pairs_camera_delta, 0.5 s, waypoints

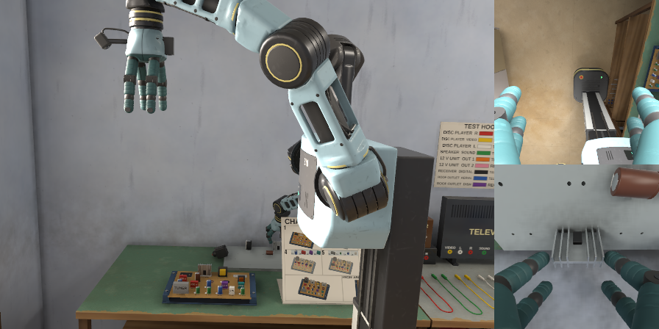R 144 338 1866, -4 76 65, -100 -3 -2, 56, tips 19 -36 131, 19 36 131, -19 36 131, -19 -36 131. L -186 -112 760, -3 99 17, -4 -17 99, 112, tips 19 66 131, 19 -66 131, -19 -66 131, -19 66 131. Base. Camera 702, 3 -99 -17

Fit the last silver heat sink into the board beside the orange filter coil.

R: position x=+0 y=+0 z=+0 grip=-26 thumb thumb_x=+0 thumb_y=+21 thumb_z=-4 index index_x=+0 index_y=-30 index_z=-7 middle middle_x=+0 middle_y=-30 middle_z=-7 ring ring_x=+0 ring_y=+30 ring_z=-7 | L: position x=+0 y=+0 z=+0 | base forward=+0 left=+0 turn_left=+0.0
